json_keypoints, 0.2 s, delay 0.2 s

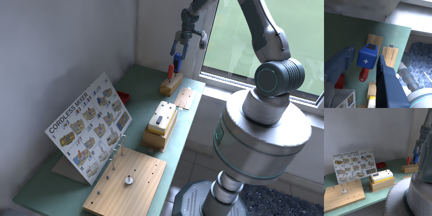R 410 -482 994, 0 1 -100, -96 26 0, 58. Base. Camera 351 767 1661, 8 -75 -66, -97 -20 10
{"arm": {"points": [410.1, -482.8, 1114.4, 448.0, -491.9, 994.4, 372.6, -471.2, 994.5]}, "base": [0.0, 0.0, 0.000]}

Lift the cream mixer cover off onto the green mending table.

{"arm": {"points": [412.4, -453.2, 1161.6, 451.1, -465.1, 1041.4, 373.9, -436.8, 1041.9]}, "base": [0.1, -0.1, 0.000]}
